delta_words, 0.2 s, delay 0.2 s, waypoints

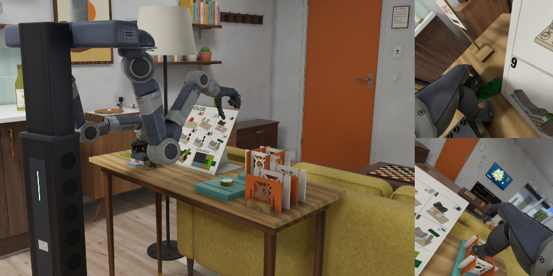R 93 242 1748, 32 90 30, 65 -44 62, 70, tips 14 4 124, 24 90 125, 6 89 125, -10 41 66, -22 39 59. L -309 526 2062, 7 100 4, 48 0 -88, 29, tips 16 -16 107, 16 -78 108, 6 -43 75, -10 -40 66, -21 -39 59. Base. Camera 523, 0 20 98, 100 0 0

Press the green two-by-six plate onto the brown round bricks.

R away 1 close 1t500500500i500500500m500500500l500500500 L down 2 close 6t500495500i500504500m500500500r500500500l500500500 B500500500
